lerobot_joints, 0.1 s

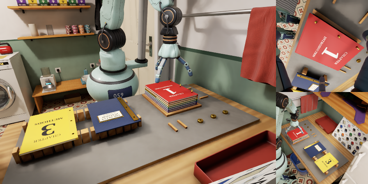R joints -30 6 131 -6 37 35, 276 170 124, -3 0 -100, 100 0 -3, 142, tips 0 -102 133, 87 50 134, -87 51 134. Torso joints 257. Base. Camera 884 -243 363, -84 36 -40, 41 91 -4
{"j1.pos": -29.9, "j2.pos": 5.9, "j3.pos": 130.9, "j4.pos": -6.0, "j5.pos": 37.0, "j6.pos": 34.6, "grip.pos": 100, "thumb_x.pos": 0.0, "thumb_y.pos": -101.6, "thumb_z.pos": 133.3, "index_x.pos": 87.4, "index_y.pos": 50.3, "index_z.pos": 134.1, "middle_x.pos": -87.0, "middle_y.pos": 50.7, "middle_z.pos": 134.1, "t1.pos": 256.5, "forward.pos": 0.0, "left.pos": 0.0, "turn_left.pos": 0.0}

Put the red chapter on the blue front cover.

{"j1.pos": -29.0, "j2.pos": 7.6, "j3.pos": 131.6, "j4.pos": -5.9, "j5.pos": 34.6, "j6.pos": 33.8, "grip.pos": 100, "thumb_x.pos": 0.0, "thumb_y.pos": -101.2, "thumb_z.pos": 133.3, "index_x.pos": 88.2, "index_y.pos": 50.4, "index_z.pos": 133.3, "middle_x.pos": -87.8, "middle_y.pos": 51.2, "middle_z.pos": 133.4, "t1.pos": 256.5, "forward.pos": 0.1, "left.pos": 0.0, "turn_left.pos": 0.0}
